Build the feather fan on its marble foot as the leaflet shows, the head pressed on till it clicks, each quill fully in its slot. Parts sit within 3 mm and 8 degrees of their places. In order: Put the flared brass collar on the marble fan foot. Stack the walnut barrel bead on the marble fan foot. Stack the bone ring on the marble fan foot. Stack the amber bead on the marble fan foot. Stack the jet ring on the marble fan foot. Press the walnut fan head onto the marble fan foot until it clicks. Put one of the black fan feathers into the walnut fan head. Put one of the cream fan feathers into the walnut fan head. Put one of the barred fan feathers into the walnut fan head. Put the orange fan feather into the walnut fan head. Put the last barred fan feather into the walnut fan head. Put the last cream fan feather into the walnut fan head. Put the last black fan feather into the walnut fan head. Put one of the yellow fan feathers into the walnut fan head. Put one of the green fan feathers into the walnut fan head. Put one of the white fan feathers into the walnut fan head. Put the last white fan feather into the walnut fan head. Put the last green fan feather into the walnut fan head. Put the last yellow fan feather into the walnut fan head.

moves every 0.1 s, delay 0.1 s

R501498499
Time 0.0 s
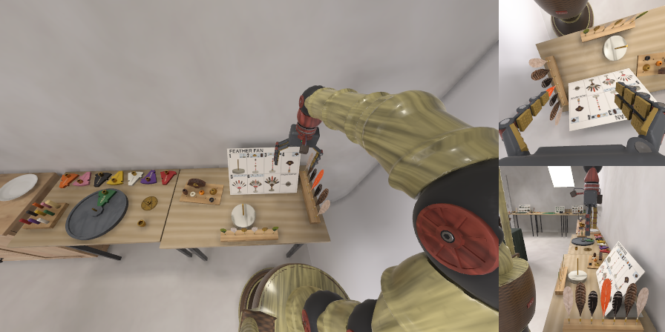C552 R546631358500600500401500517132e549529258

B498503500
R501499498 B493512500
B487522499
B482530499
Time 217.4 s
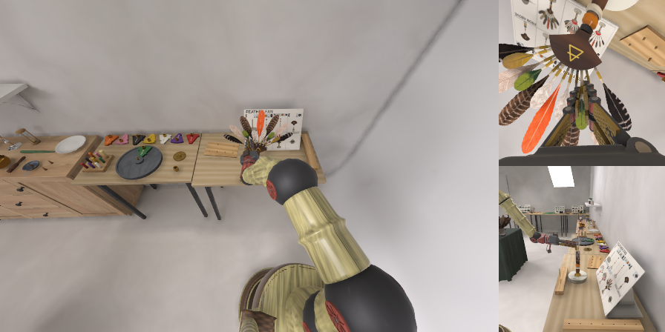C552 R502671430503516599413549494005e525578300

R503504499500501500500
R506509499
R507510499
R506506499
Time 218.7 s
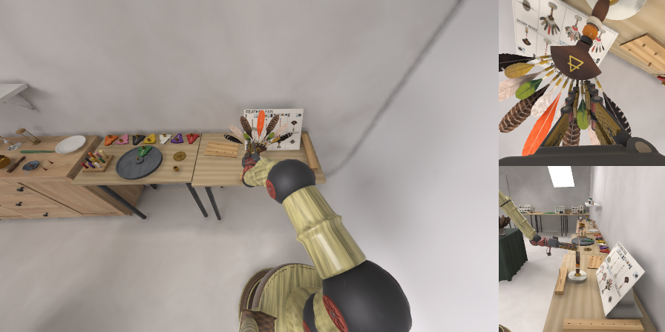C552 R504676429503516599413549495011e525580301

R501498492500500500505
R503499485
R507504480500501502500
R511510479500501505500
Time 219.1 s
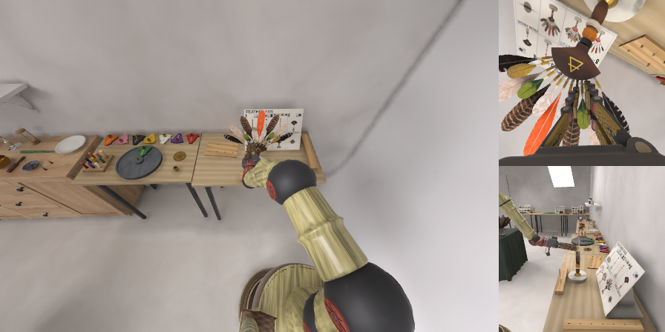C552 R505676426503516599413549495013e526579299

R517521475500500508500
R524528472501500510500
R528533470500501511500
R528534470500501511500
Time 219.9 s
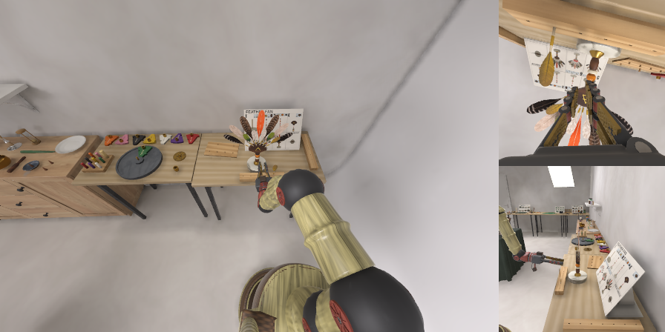C552 R524701404500517598403522496016e534592302

R533533485500500511500
R533530491500500510500
R526521495500500507500
R517513497499501504500
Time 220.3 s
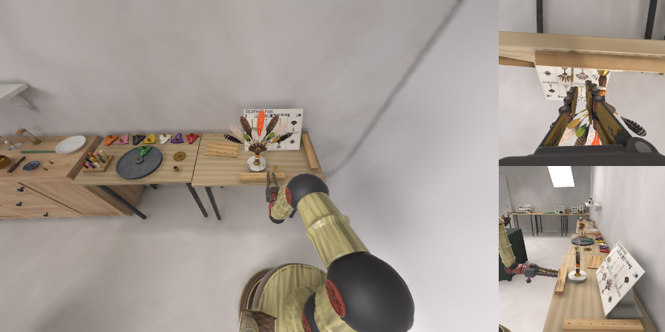C552 R537716398498517598400507496016e543603306

R508505498500501502500
R503500498500500501500
R501498499
hold
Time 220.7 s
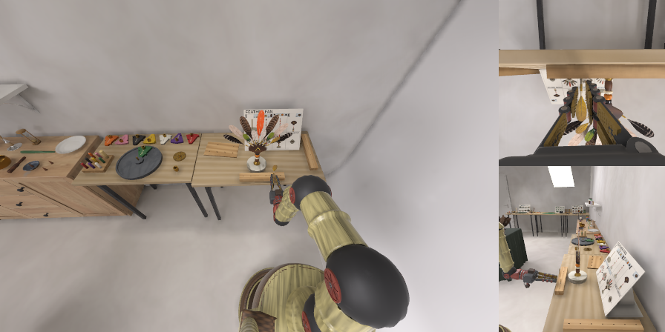C552 R540718398497517598400504496016e544604307

hold
hold
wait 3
R501498504
R501498510
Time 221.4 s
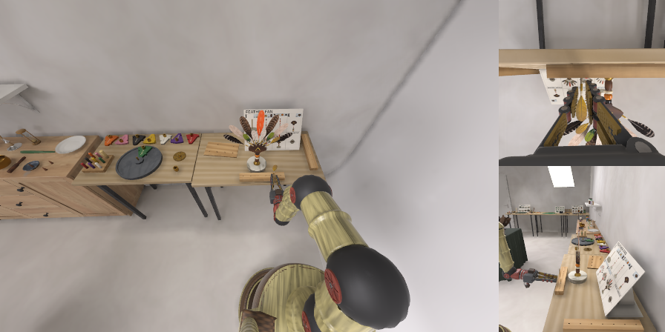C552 R540718399497518598400504496016e544604307

R501498513500500499500
R501499511
R500498509
R500497508
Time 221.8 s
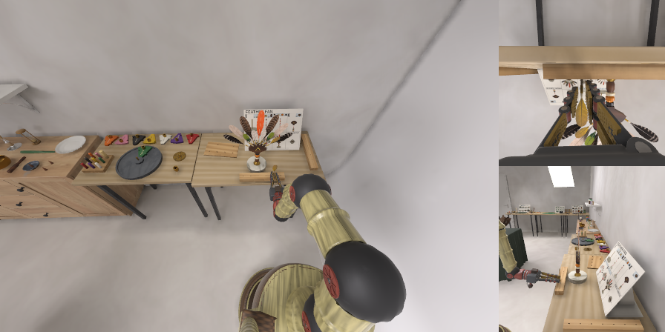C552 R540718404497518598400505496016e544605309

hold
R501498500
hold
R501498499501501500484
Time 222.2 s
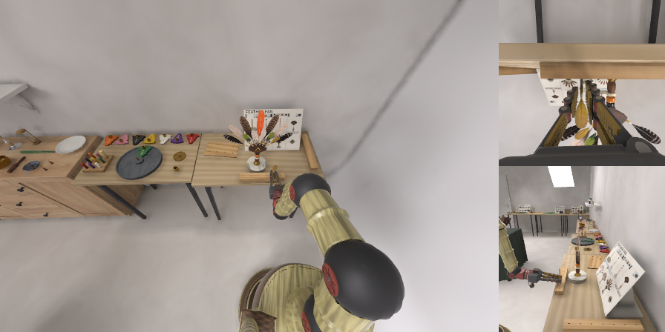C552 R540718405497518598400505496016e544605309

hold
R500499499500500500500
hold
hold
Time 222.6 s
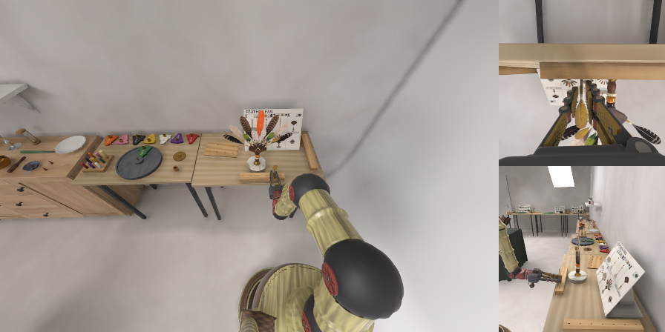C552 R540718405498517598400505497012e544605309

hold
hold
hold
hold
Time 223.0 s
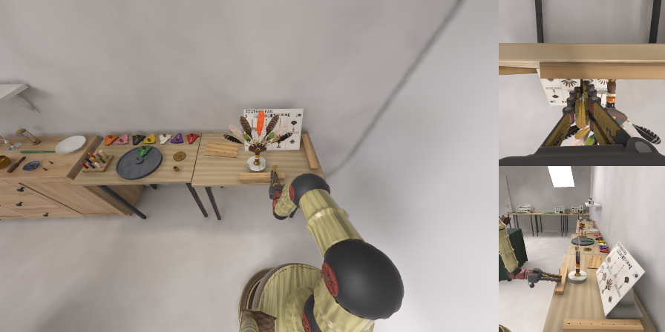C552 R540718405498517598400505497006e544605309

hold
hold
hold
R501491498
R501484498e501490493
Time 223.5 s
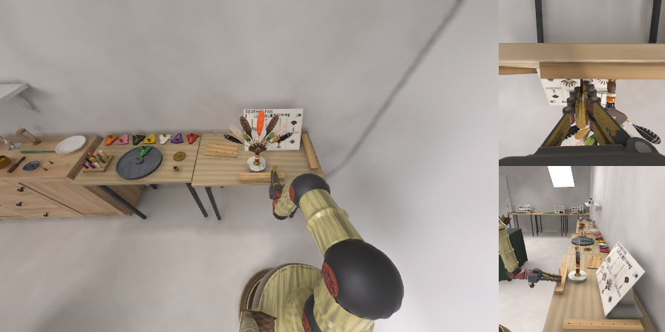C552 R540717405498517598400505497005e544604308

R501478499
R499475500
R488471504500500495500
R476469507501500490500
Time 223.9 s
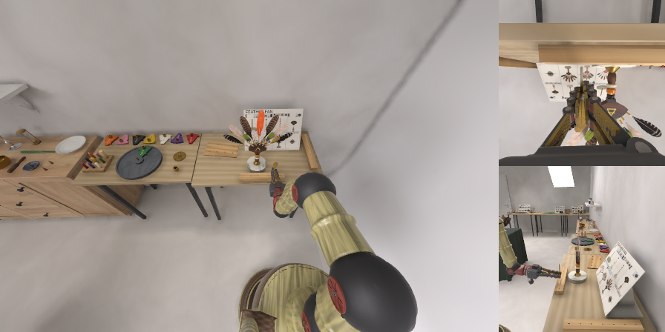C552 R538708406498518598400508497005e543596304

R465467510501500486500
R460465512501500484500
R457464514501499484500
R457465513501499485500
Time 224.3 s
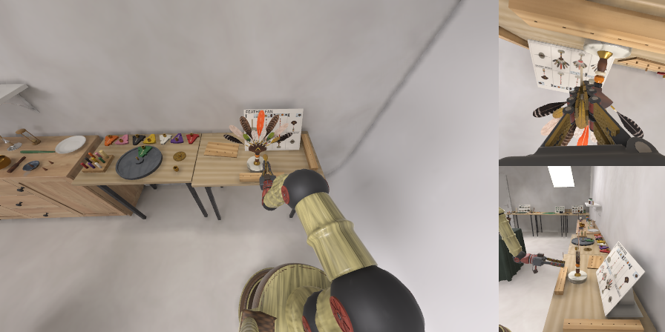C552 R522694411502516599405530497005e533587300

R457466513500499485500
R457466514500499484500
R457466515501499483500
R458468515501500483500
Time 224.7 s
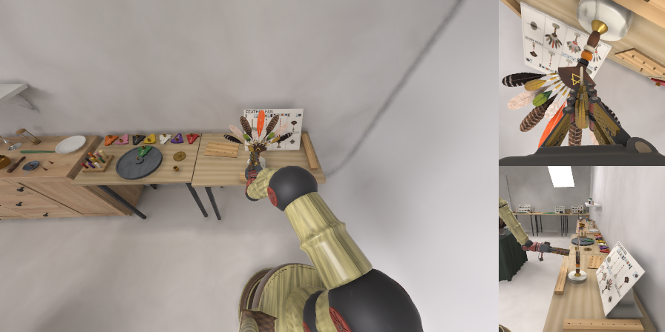C552 R504681418504515599414551496005e523581298

R463472517501500484500
R470476519501499485500
R482485519501499487500
R493492517501499489500
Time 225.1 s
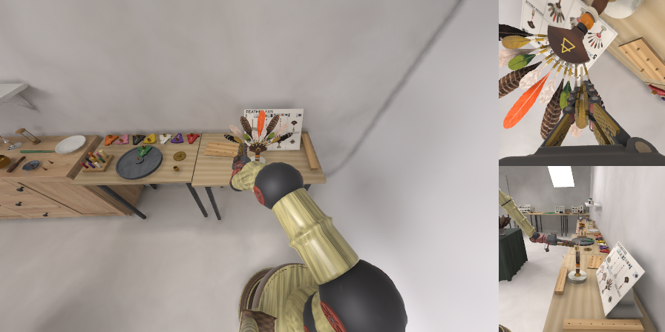C552 R491672426507513599428569497005e517580300

R502500510501499493500
R507503504
R506503499500500499500
hold
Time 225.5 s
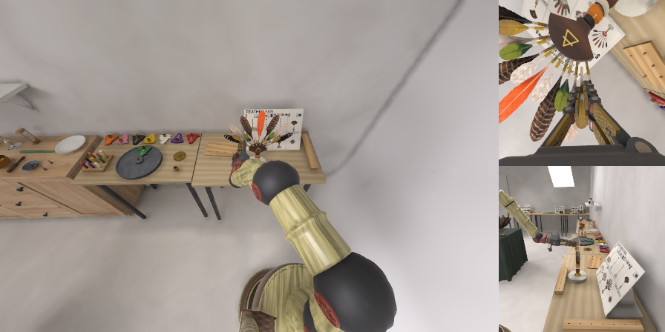C552 R492673429507512599432574496005e517582302

hold
hold
hold
hold
hold
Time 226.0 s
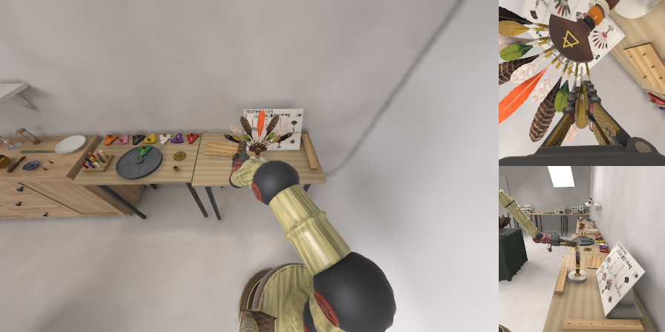C552 R492673429508512599433574497005e517582302

R503500500499501500500
R505502500498501501500
R506502500
R506502499
R506503499
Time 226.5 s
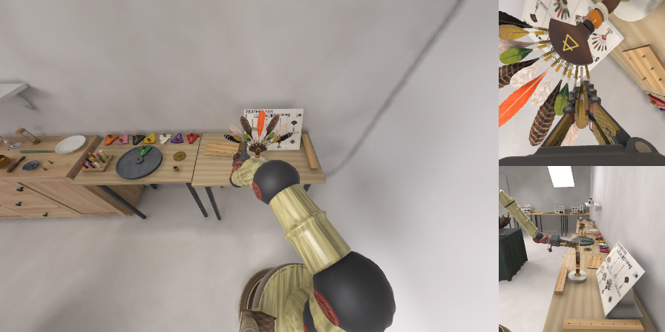C552 R494674429509514599432573496005e517582302

R505503499
hold
hold
R501498499500501500500
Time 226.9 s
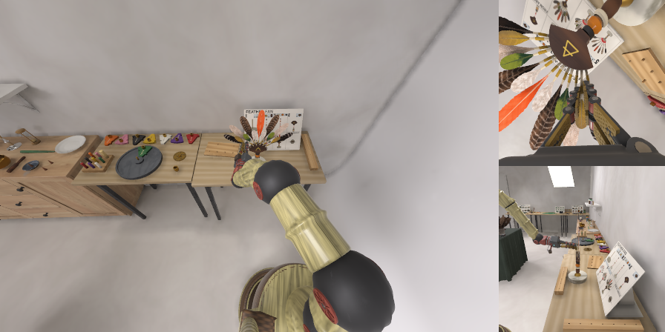C552 R495676429509514599432573496005e518583303

hold
hold
R506502499
R510507499
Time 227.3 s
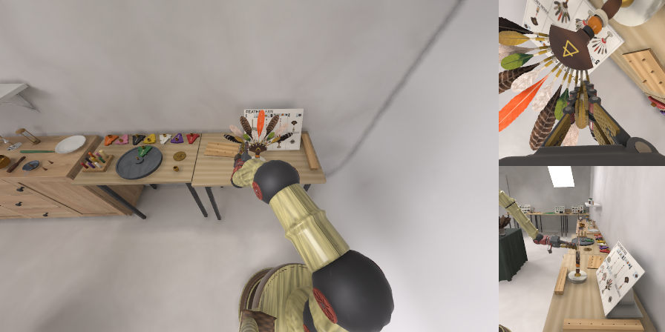C552 R495676430509514599432573496005e518583303

R511508499
R508505499
R504501499500501500500
R502499499500501500510
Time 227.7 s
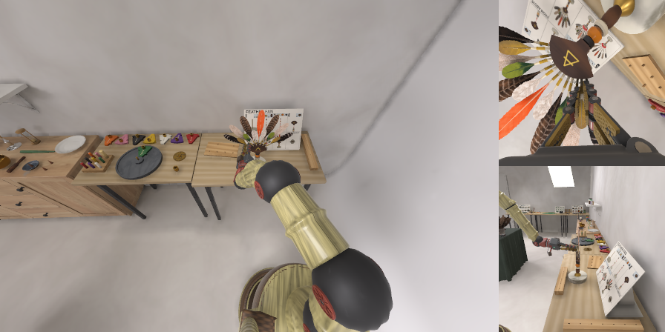C552 R499680430509514599432573496005e518585304

R501498499500500500505
R501498498500500500500
hold
hold
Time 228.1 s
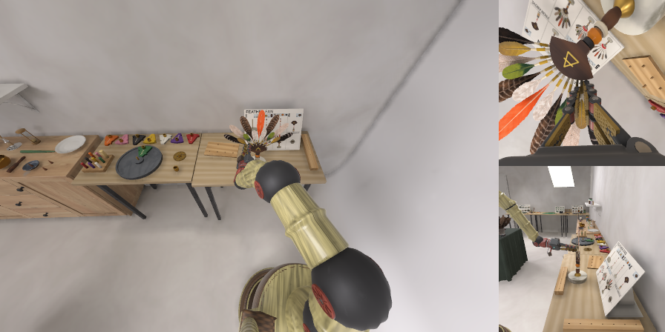C552 R499680430510514599432573497011e518585305

hold
hold
hold
hold
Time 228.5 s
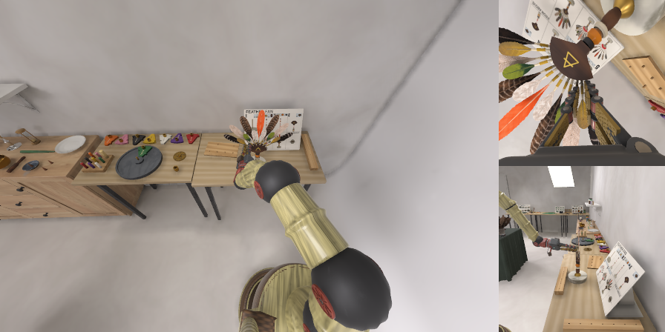C552 R499680430510514599432573497011e518585304

R501498493
R501497487500500500540
R498495483500500500540
R493492482500500500540
